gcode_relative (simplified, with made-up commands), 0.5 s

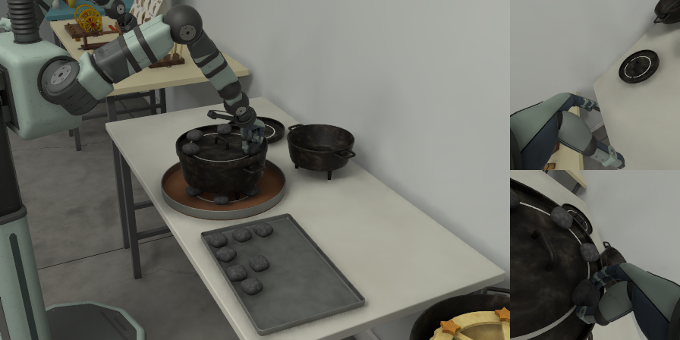R 565 -267 909, 1 0 -100, 94 35 1, 40, tips 12 13 104, 20 66 105, 5 66 105, -8 36 47. L 570 323 1051, 1 0 -100, -100 0 -1, 81, tips 12 10 103, 20 -88 105, 5 -90 106, -9 -34 55. Base. Camera -461 -1524 1675, 57 68 -46, 77 -64 0

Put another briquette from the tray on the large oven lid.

T1 G91 G1 X-2.5 Y-2.7 Z18.0 A0.1 B-0.1 C-1.4 S56.0
T1 M100 (thumb) -0.2 -10.4 0.1
T1 M100 (index) 0.1 10.0 0.0
T1 M100 (middle) 0.8 10.8 -0.1
T1 M100 (ring) 0.0 -1.0 3.1
T2 G91 G1 X0.4 Y-0.3 Z-0.1
